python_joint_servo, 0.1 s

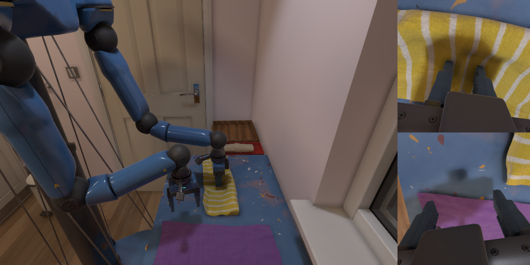R joints -26 -3 106 0 -102 -79, 383 -71 896, 0 0 -100, 97 26 0, 84. L joints -12 14 73 0 -87 16, 512 126 834, 1 0 -100, 7 -100 0, 33. Torso joints 788. Base. Camera 494 -612 1504, -7 87 -48, 100 6 -5
right.servo_j([-0.446, -0.056, 1.843, -0.001, -1.783, -1.384])
right.gripper.move(0.084)
left.servo_j([-0.205, 0.246, 1.277, -0.001, -1.516, 0.272])
left.gripper.move(0.033)
torso.move(0.788)
base.move(0.000, 0.000, 0.000)

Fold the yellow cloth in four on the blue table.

right.servo_j([-0.445, -0.055, 1.842, -0.001, -1.783, -1.385])
left.servo_j([-0.205, 0.245, 1.271, -0.001, -1.510, 0.273])
left.gripper.move(0.027)
